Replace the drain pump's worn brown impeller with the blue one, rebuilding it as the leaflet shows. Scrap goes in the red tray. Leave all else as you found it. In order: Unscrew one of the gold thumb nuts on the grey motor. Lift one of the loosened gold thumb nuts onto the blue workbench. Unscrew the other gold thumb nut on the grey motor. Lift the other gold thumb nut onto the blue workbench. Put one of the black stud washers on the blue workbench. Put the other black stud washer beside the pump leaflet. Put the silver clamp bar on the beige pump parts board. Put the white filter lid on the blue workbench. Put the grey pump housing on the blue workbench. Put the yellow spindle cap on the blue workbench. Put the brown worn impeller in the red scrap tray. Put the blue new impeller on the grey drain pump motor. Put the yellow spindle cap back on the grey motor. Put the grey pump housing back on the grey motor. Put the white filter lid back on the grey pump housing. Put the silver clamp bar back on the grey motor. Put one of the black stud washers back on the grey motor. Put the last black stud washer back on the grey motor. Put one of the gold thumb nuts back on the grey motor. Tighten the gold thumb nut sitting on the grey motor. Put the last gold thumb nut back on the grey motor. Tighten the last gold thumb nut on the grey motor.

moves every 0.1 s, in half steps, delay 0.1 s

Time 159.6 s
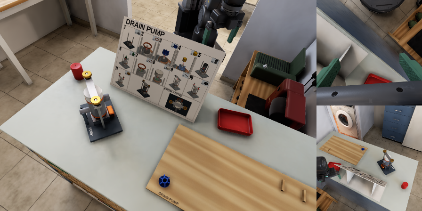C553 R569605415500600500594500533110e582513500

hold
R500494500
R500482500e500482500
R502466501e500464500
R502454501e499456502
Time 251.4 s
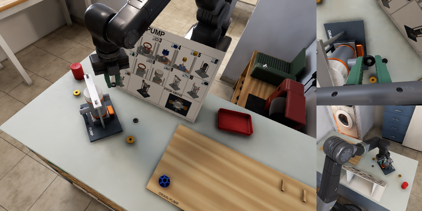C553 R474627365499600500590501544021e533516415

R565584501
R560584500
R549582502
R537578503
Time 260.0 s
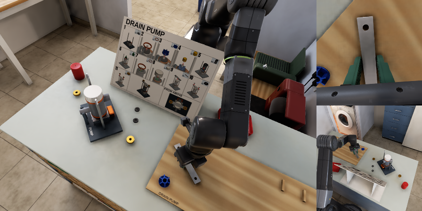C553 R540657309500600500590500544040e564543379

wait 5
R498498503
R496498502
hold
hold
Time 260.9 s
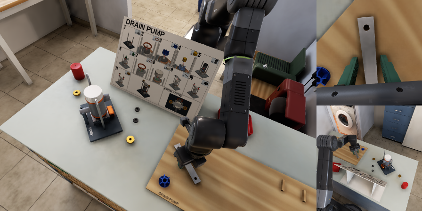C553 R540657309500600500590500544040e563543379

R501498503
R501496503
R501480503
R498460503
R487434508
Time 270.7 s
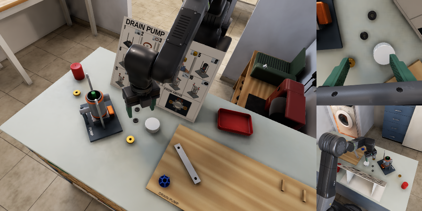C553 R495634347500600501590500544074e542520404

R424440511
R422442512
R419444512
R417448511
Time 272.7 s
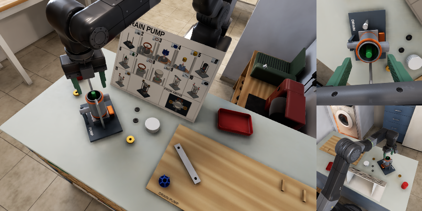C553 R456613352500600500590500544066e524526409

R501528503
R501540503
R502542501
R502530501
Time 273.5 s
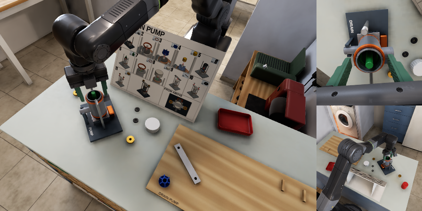C553 R456623352500600500590500544066e522529407

R502498501498502499476
hold
R502498501500500500500
hold
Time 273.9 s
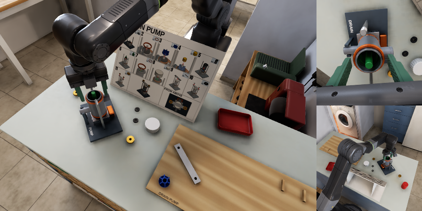C553 R456623352500600500590500543062e522529407

hold
hold
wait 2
R502478501500500500490
R502456501
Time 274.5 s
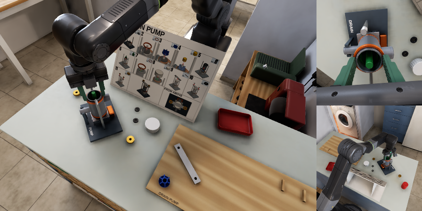C553 R456623352500600500590500543049e522529407

R502440501
R503434502
R502422504
R500412507
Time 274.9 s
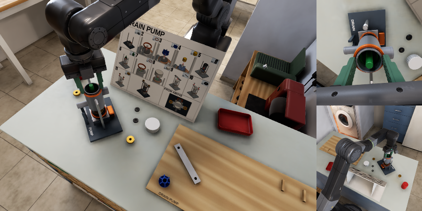C553 R456612352500600500590500543049e524525409

R498404518
R495402528
R490414549
R487432569
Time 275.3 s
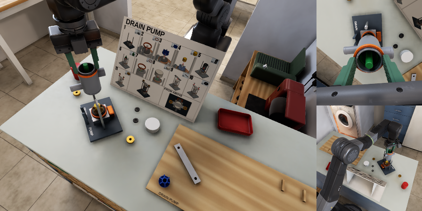C553 R455590356500600500590500543049e526519416

R484460586
R482486597
R481512598
R481530594
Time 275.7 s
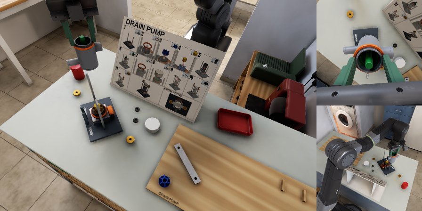C553 R452583373500600500590500543049e527513425

R484542591
R483546588
R484552586
R485558582
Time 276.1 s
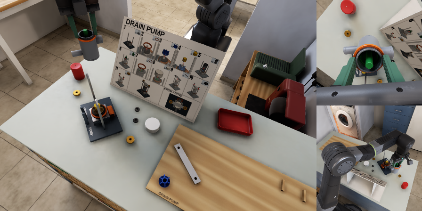C553 R446593395501600500590500543049e526509436

R486562577
R487564576
R488566574
R487570571
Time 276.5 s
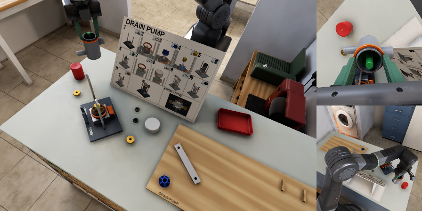C553 R443608412501600500590500543049e521510441

R488574567
R489574563
R494574551
R497570537
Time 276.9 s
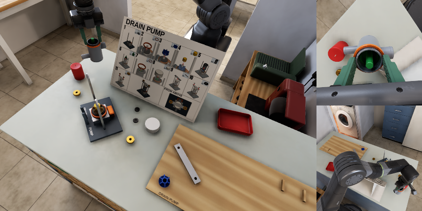C553 R440623425501600500590499543049e515513443

R499556519
R501540506
R503524502
R503512502499500502517
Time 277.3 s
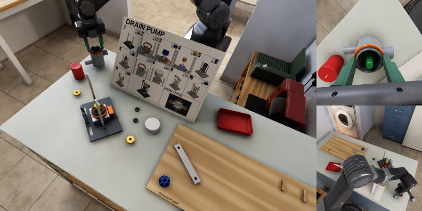C553 R439637430501600500590499543049e508518442

hold
hold
R503500499
hold
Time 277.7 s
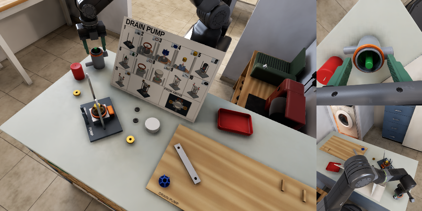C553 R439638430500600500590500543066e508518442

hold
hold
R503476502
R504452498
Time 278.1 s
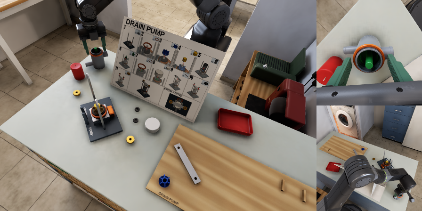C553 R439636430500600500590500543066e509517443

R506436480
R511430459
R515432440
R519438426500500500468
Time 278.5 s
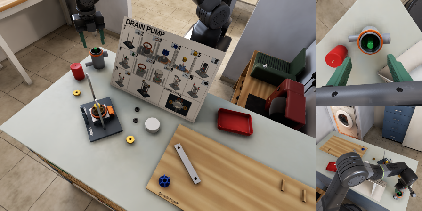C553 R440624424500600500590500543066e514513442

R521446417
R523452414
R522456411
R522460408
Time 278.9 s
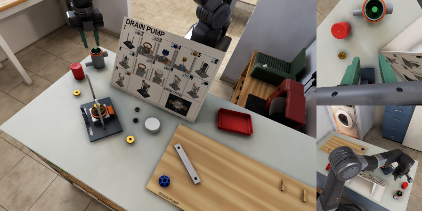C553 R445611403500600500590500543034e522511435

R523468407
R523474407
R524480405
R524486405
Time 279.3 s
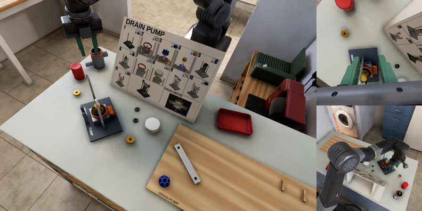C553 R449606385500600500590500543034e524513429

R524500405
R524514405
R523534414
R521554424
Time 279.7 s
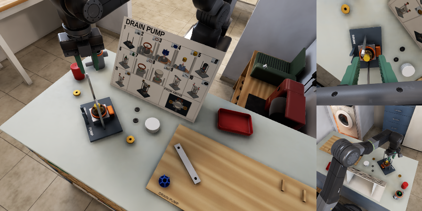C553 R454607363500600500590500543034e524519418

R514572444
R511580464
R505566482
R503546495
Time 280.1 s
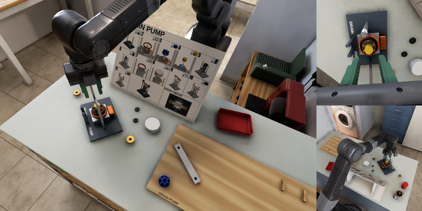C553 R456623352500600500590500543034e522528408

R503522499
R503506502500500500500
hold
R502498501
hold
R501506503
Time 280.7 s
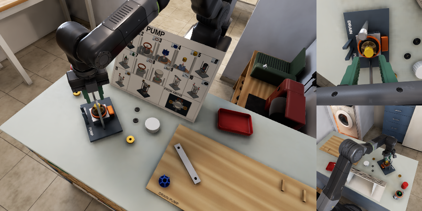C553 R456628352500600500590500543034e521530406

R501516503
R501528503
R503536502
R502538501
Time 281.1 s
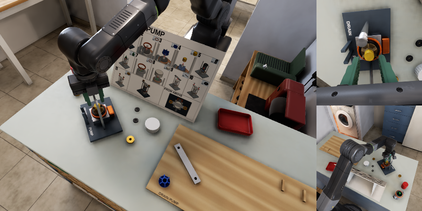C553 R456634352500600500590500543034e520533405

R502532501
R502518501
R502506501
hold
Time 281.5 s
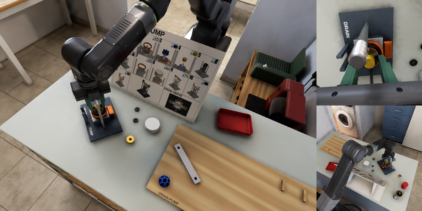C553 R456639352500600500590500543034e519535403

hold
R503498502500500500479
hold
R502498501
hold
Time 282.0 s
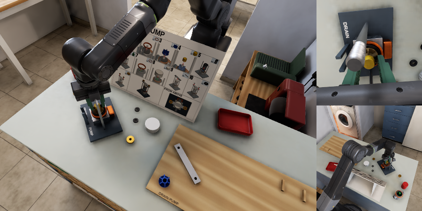C553 R456639352500600500590500543020e519535403

hold
hold
hold
R502498501500500500490
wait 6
R502478501
R502458501
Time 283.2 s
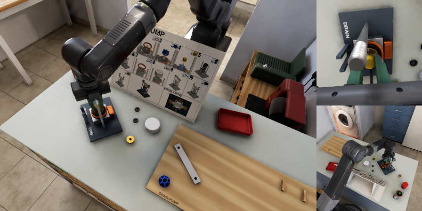C553 R456638352500600500590500543020e519534404

R502444501
R504438501
R504426498
R509416494
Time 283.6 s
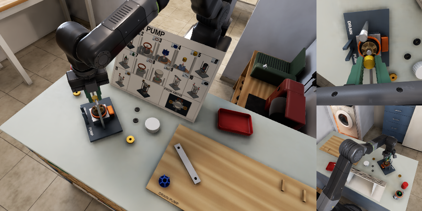C553 R456624352500600500590500543020e522529407

R516408484
R526408472
R541426455
R555452441
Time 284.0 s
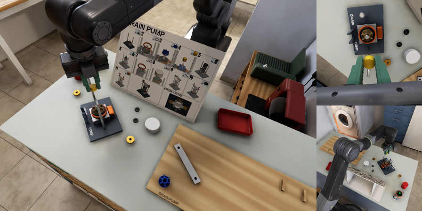C553 R460607347500600500590500543020e526525408

R562488431
R564520428
R561546433
R555560441
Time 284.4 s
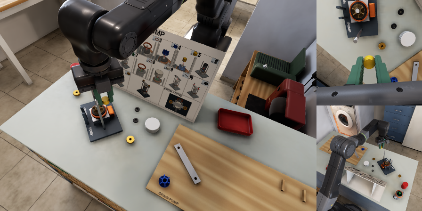C553 R475608330500600501590500543020e533529399

R547574450
R539582457
R535588463
R530592470
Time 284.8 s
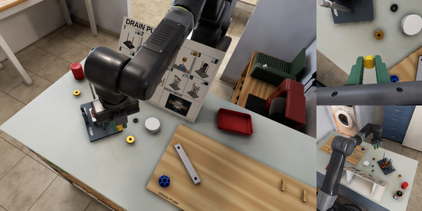C553 R483624321500600500590500543020e535535393

R523594477
R516596484
R511592491
R505582496
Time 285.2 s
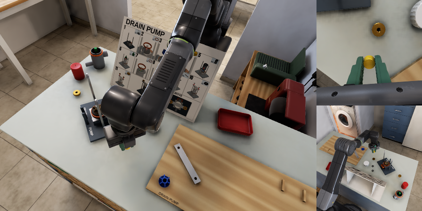C553 R487645316500600501590499543020e535545385

R503562499
R502544501
R501524503
R501512503500500500514
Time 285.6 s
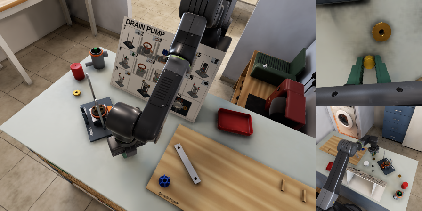C553 R488658315500600500590500543020e534553381

hold
hold
hold
hold
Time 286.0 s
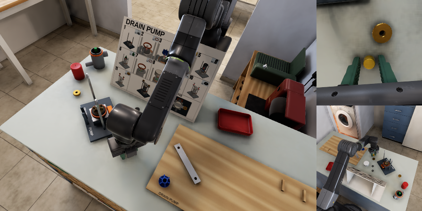C553 R488659315500600500590500543034e534554381

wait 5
R499498502
hold
hold
R501498503
hold
R501494503
R501474503
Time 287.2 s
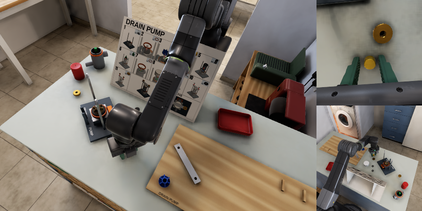C553 R488659315500600500590500543034e534553381

R501450503
R498430506
R493418510
R486412520
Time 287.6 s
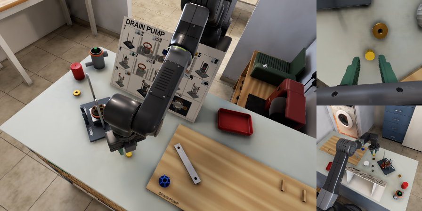C553 R487647316500600500590500543034e535548383

R478408529500500500516
R472410534
R467414541
R463420547
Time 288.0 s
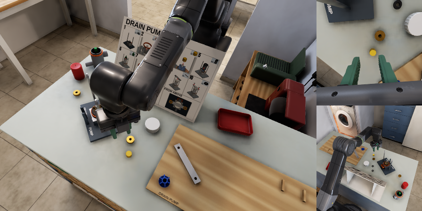C553 R482628322500600500590500543036e535538390

R460424550
R454430556
R449440560
R445456566
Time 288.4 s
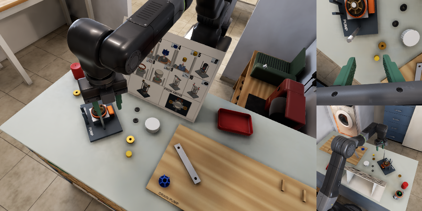C553 R471610335500600500590500543050e531528402

R442474570
R445510566
R453544558
R469572542
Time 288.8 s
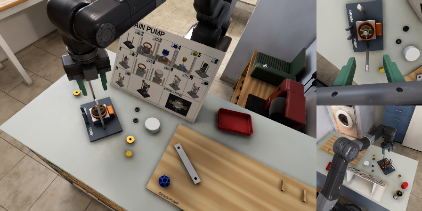C553 R458612349500600500590500543050e525526408

R484580523
R495568511
R499546504
R502522504
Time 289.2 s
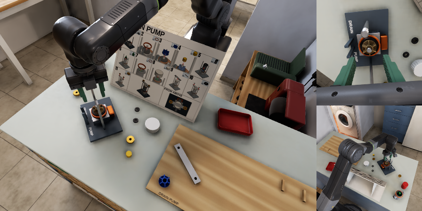C553 R456626352501600500590499543050e521529407

hold
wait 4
R503498499
hold
hold
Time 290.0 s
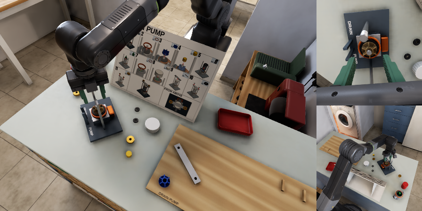C553 R456628352500600500590500543050e521530406

hold
R503506499
R503518499
R502538501
R502554501
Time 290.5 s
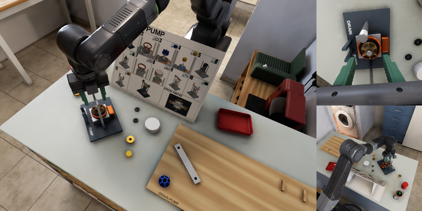C553 R456631352500600500590500543050e520531405

R503558502
R503550502
R502528501499500502500
R502512501
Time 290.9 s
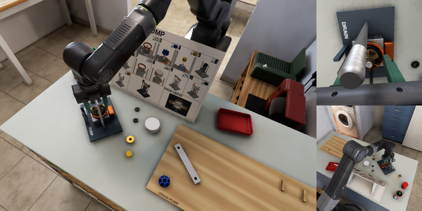C553 R456643352500600500590500543050e518537402

hold
hold
R502498501500500500479
hold
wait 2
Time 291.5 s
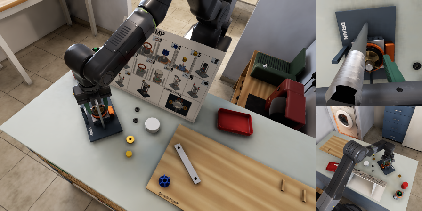C553 R456644352500600500590500543050e518537402

hold
hold
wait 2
R502480501
R502462501
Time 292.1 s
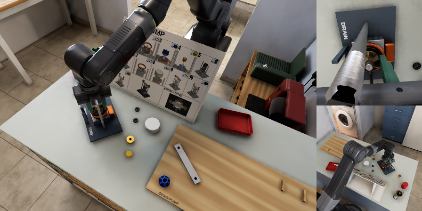C553 R456643352500600500590500543037e518537402

R503452502
R503450502
R502446501
R506446499
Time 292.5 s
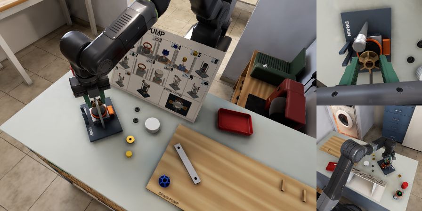C553 R456631352500600500590500543037e520531405

R524438500
R549430502
R577436502
R595450503
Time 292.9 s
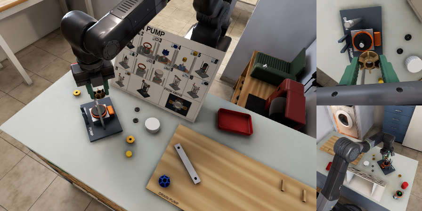C553 R466618352500600500590501543037e529522410

R605462502
R607470503
R607476503
R609482504
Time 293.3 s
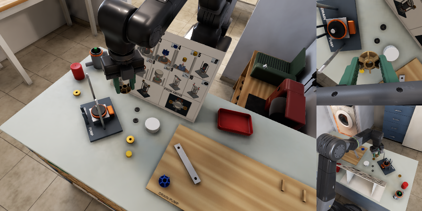C553 R486612352499600500590501543037e540514414

R610486503
R610488503
R610492503
R610494503
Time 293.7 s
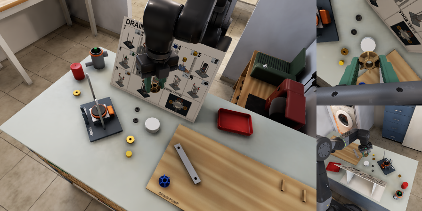C553 R510609352499600500590501543037e553506420

R610498503
R610502503
R609506504
R607508503
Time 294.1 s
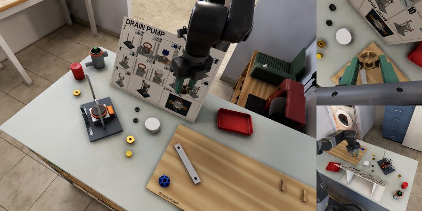C553 R534609353499600500590501543037e564502425

R607512503
R607516503
R607522503
R606526505
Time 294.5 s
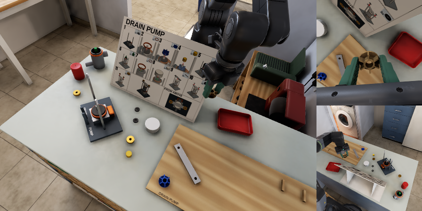C553 R558613353499600500590501543037e573501427

R601534504
R599542505
R593552503
R585562503
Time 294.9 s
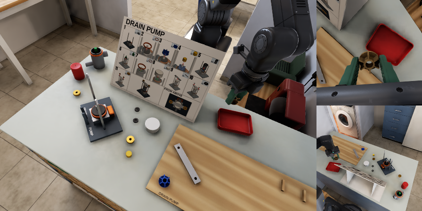C553 R580621353499600500590501543037e582502425

R569576502
R552584502
R529572503
R511550502
